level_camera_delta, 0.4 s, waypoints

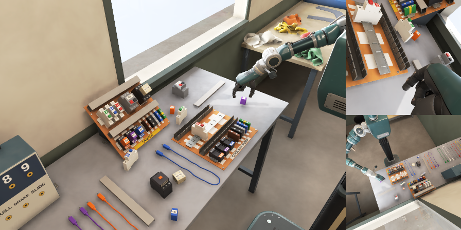R 317 790 1054, 0 100 1, -100 0 -1, 42, tips 15 8 124, 15 86 125, 7 44 74, -10 40 66, -21 39 59. Base. Camera 883, -2 65 76, 100 3 0

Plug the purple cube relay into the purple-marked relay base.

R528522553500549500501t500500500i500500500m500500500r500500499l500500499 B500500500
